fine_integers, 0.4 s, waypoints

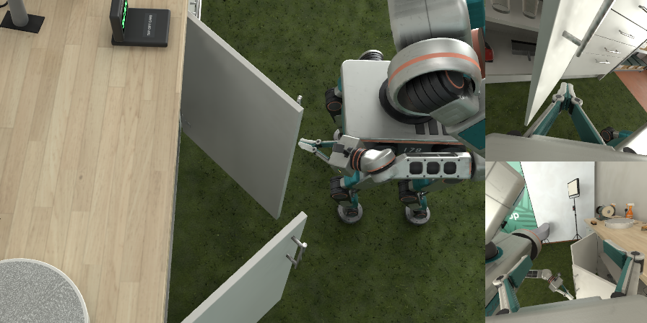R 415 -62 1149, -2 100 -7, 100 3 8, 144. L 377 207 605, 73 -50 -47, -46 -87 21, 0. Camera 600 1116 2196, -2 -47 -88, -100 -2 3
41513,-6154,114878,-12026,-13313,-12177,14388,37698,20682,60458,23504,-4304,13038,0

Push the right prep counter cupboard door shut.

41568,-6152,114862,-12028,-13307,-12177,14400,43392,23100,60244,23522,-4336,13827,15
